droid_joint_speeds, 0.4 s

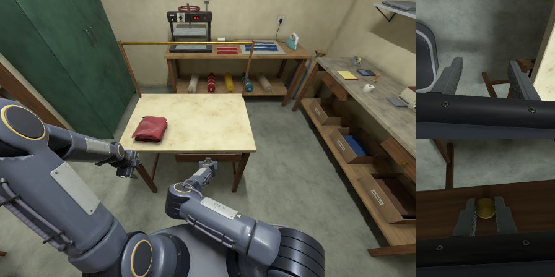R joints -57 118 -61 78 159 17 -80, 593 2 716, 69 0 -73, 0 100 0, 24. L joints 6 25 -20 120 -15 16 -102, 412 342 942, 24 0 -97, 97 0 24, 60. Torso joints 596. Base. Head 0 50. Camera 50 2 1605, 64 0 -77, 0 -100 0

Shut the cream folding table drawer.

[0.06, 0.00, -0.02, -0.07, 0.08, -0.03, -0.10, 0.86, 0.00, 0.00, 0.00, 0.00, 0.00, 0.00, 0.00, 0.45, 0.000, 0.000, 0.000, 0.000, 0.00, 0.00]
